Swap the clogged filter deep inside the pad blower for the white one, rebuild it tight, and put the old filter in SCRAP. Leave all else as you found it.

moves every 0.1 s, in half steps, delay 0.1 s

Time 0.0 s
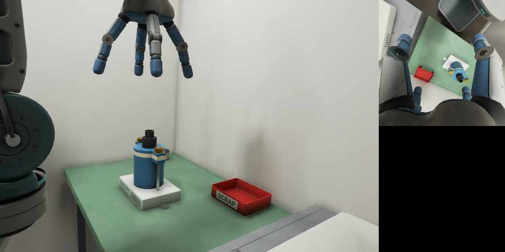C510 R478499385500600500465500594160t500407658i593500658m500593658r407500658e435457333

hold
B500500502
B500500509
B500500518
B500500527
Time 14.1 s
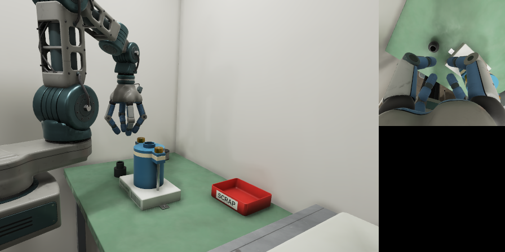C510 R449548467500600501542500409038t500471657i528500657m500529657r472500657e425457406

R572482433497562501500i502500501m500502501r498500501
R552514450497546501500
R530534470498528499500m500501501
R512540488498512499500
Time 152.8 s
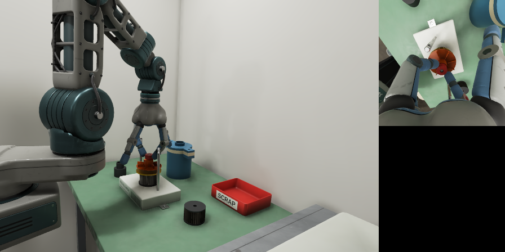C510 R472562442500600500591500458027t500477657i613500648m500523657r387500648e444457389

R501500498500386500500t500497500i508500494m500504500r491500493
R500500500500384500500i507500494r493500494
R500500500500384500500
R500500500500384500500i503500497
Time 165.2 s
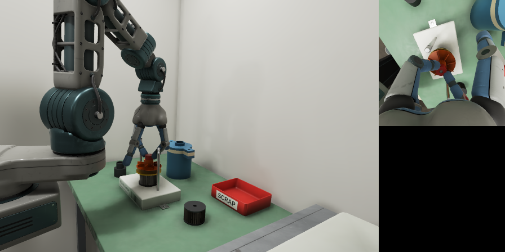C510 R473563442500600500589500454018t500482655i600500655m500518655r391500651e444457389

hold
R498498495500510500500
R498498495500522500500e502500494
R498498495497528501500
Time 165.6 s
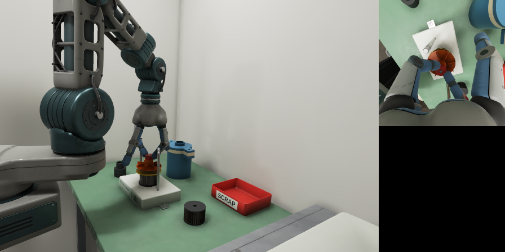C510 R473563442500600501586500450017t500482655i597500656m500518655r391500651e444457389

R496498494497526501500
R496498494497518501500
hold
hold
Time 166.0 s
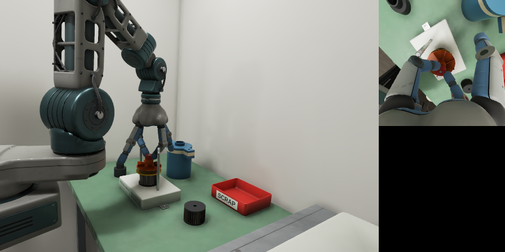C510 R473562442500600500577500437017t500482655i597500656m500518655r391500651e444457389

R494498493500500500500t500511494m500479488
Rt500504498m500493496
Rt500499500m500501500
Rt500497500m500503500
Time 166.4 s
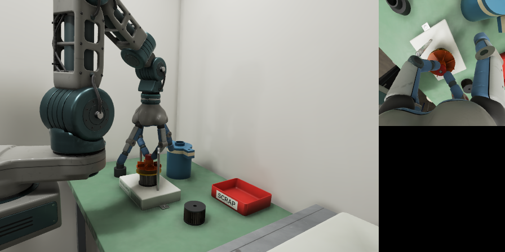C510 R473562442500600501577500437019t500482655i597500656m500519656r391500651e444457389

R497500497t500495500m500504500
Rt500492501i513500493m500507501r493500495
Rt500492501i517500490m500507501r489500492
Rt500495501i518500489r492500494
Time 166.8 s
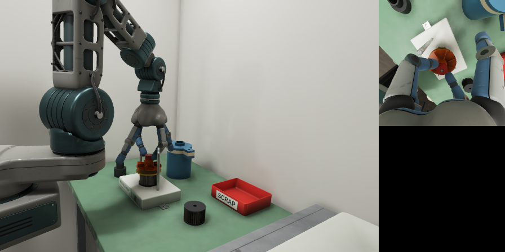C510 R472562441500600500577500437031t500475656i602500654m500525656r389500649e444457389

R500498500t500498501i514500490m500503501r494500495
R500488500t500499501i512500491r494500495
R500472500r494500495
R500448500i505500495m500501500r495500495
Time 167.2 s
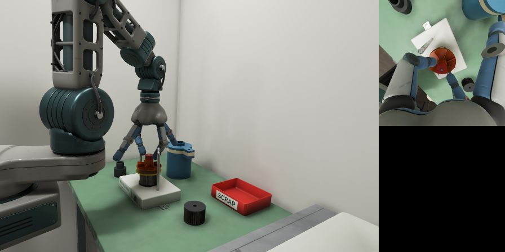C510 R472561441500600500577500437039t500471657i620500642m500529657r380500642e443457388

R500434500
R500442500
R500460500i501500499
R500480500
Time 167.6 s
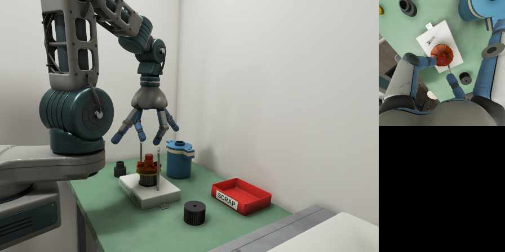C510 R472550441500600501577500437040t500471657i623500639m500529657r376500638e440457383

R500494500
hold
hold
hold
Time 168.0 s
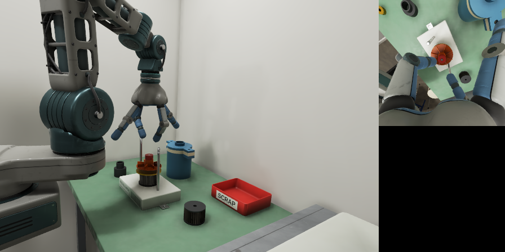C510 R472547441500600500577500437040t500471657i624500638m500530657r376500638e440457382

hold
Rt500491503i496500503m500509503r504500503
Rt500470506i487500510m500530506r513500510
Rt500450503i476500516m500551503r523500516
Rt500449498i474500516m500554498r526500516
Rt500464495m500539495
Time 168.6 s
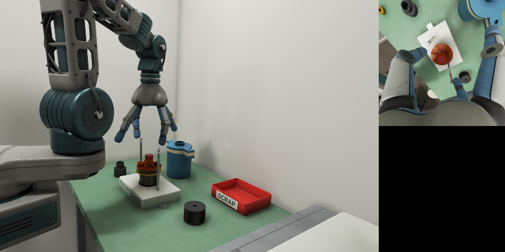C510 R472547441500600500577500437112t500433663i609500650m500564663r391500650e440457382

Rt500482495m500521495
hold
hold
R504490506500498500500t500506500i493500500m500495499r507500500
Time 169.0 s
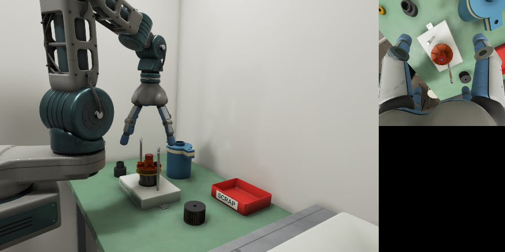C510 R472547441500600500577500437160t500407658i594500657m500593658r406500657e440457382

R509484515500494500500t500512500i487500500m500488500r513500500
R522490540500486500500t500512500
R535500565500478500500t500511500i489500500m500489500r511500500
R546516585500472500500t500511500i489500500m500490500r511500500
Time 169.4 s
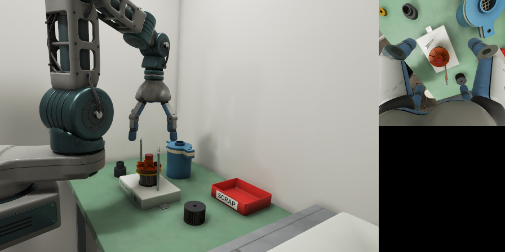C510 R475545445500600500580500441147t500417658i584500658m500583658r416500658e441457386

R553526595500470500500t500511500i489500500m500490500r511500500
R556532598501468498500t500511500i489500500m500490500r511500500
R555534600501468498500t500504500i491500500m500491500r509500500
R552530592501470498500t500504500i496500500m500497500r504500500
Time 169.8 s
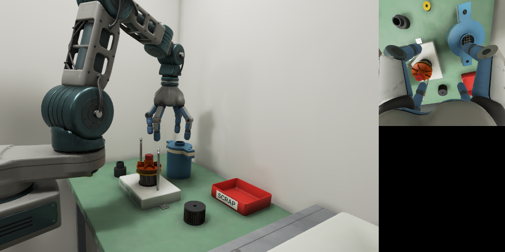C510 R485550464499600499591500459123t500430658i572500658m500572658r428500658e451460406

R546526581503472499500i497500500m500497500r503500500
R533520560503480499500i498500500r502500500
R521512537503488499500t500505500i492500500m500493500r508500500
R508504517t500501500i499500500m500500499r501500500
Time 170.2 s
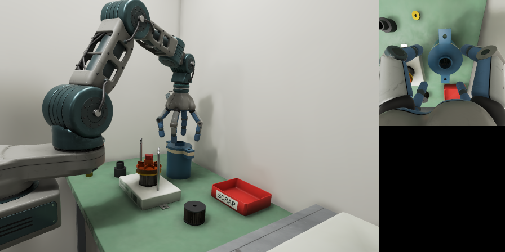C510 R495556482499600499598501478114t500434658i566500658m500567658r434500658e459468423

R503500503501498498500t500505500i494500500m500494500r506500500
Rt500498500i503500500m500501500r497500500
Rm500501500
R500502500
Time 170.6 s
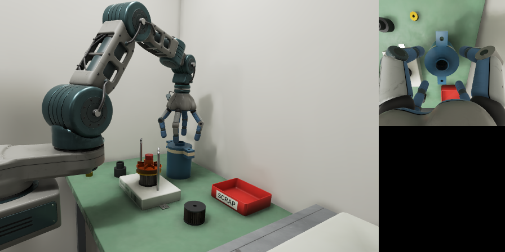C510 R495556483500600500598500480108t500437658i563500658m500564658r437500658e459469425

R500508500
R498520499500498500500
R498540499e510512502
R500558500
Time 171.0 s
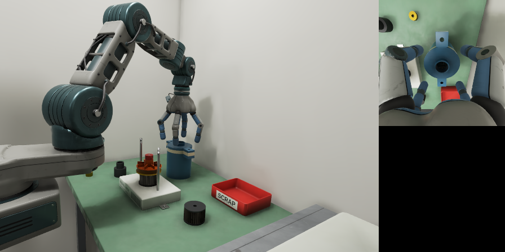C510 R495559483500600500598500481112t500435658i566500658m500565658r434500658e459469425

R502570501
R499570502
R498554499
R499532497t500505500i495500500m500495500r505500500
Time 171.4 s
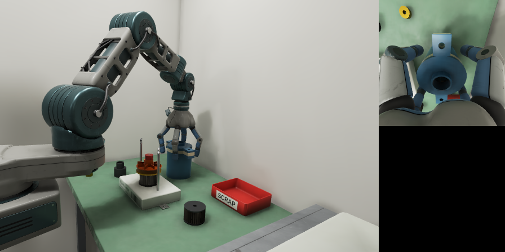C510 R495573484500600499598500481112t500435658i566500658m500565658r434500658e462473429

R500516500t500511500i489500500m500489500r511500500
R500508500t500511500m500489500
Rt500510500i489500500m500489500r511500500
Rt500503499i495500499m500495499r505500499
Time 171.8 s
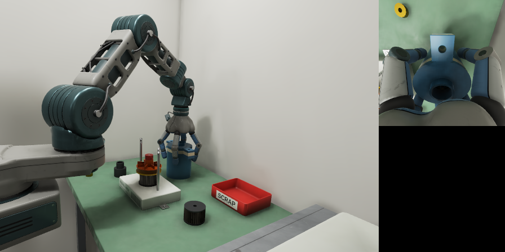C510 R495576483500600500598500481094t500444658i557500658m500557658r443500658e463475430

R500500500t500507498i488500498m500487498r512500498
Rt500513497i480500496m500478496r520500496
R500496500t500514498i479500496m500477496r522500496
R500486500r521500496
R499468497
R495440491
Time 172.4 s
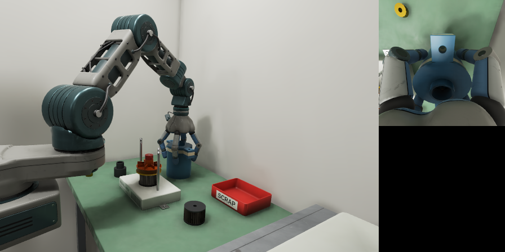C510 R495576483500600500598500481090t500446657i554500657m500556657r445500657e463475430

R490414483
R480400465
R472398449
R466402437
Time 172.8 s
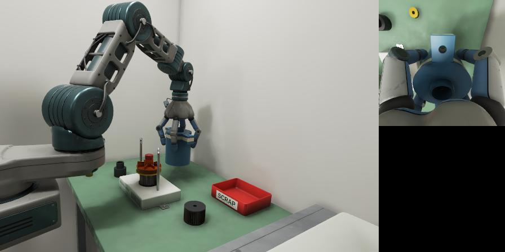C510 R494563481500600500598500481090t500446657i555500657m500556657r445500657e459468422

R460408431
R456416425
R455424418e462476405
R452434414
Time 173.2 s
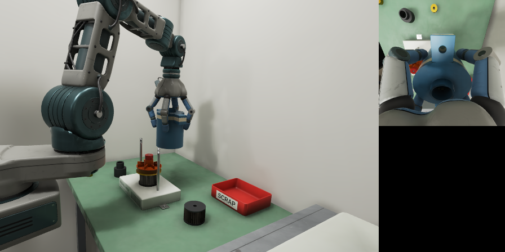C510 R485541465500600500598500481090t500446657i555500657m500556657r445500657e449459404

R453448412
R456480425
R465514439
R477554457
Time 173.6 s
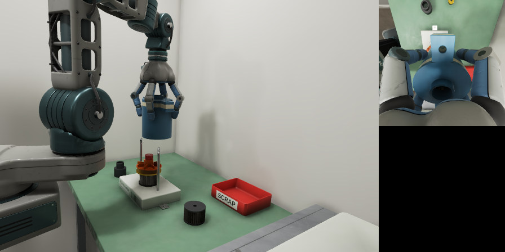C510 R476531448501600501598499481090t500446657i554500657m500556657r445500657e442457385

R487580475
R494590489
R497582497
R498560499
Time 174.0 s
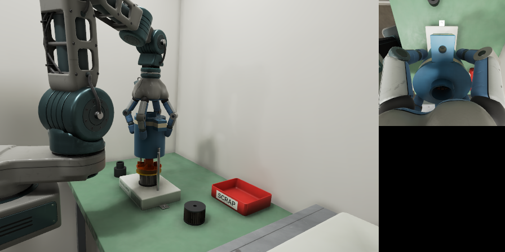C510 R472546442500600500598500481090t500446657i555500657m500556657r445500657e441457382

R500540500
R500526500
R500518500
R500508500
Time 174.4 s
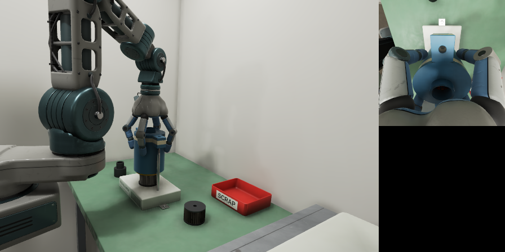C510 R472556442500600500598500481090t500446657i554500657m500556657r445500657e443457386

hold
hold
R500502500
R500508500
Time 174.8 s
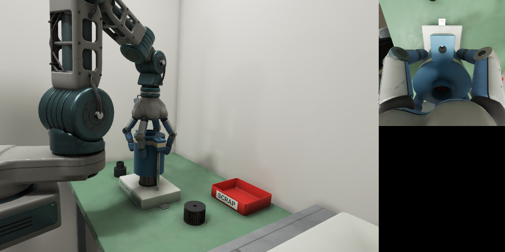C510 R472558442500600500598500481090t500446657i554500657m500556657r445500657e443457386

R500510500
R500510500
hold
hold
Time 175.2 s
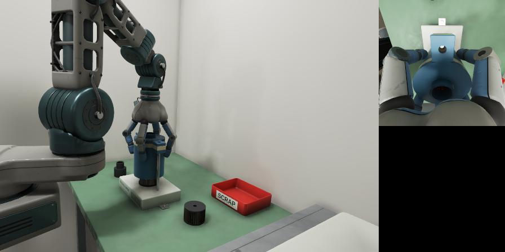C510 R472560442500600500598500481090t500446657i554500657m500556657r445500657e444457387

hold
R500512500
R500528500
R500532500
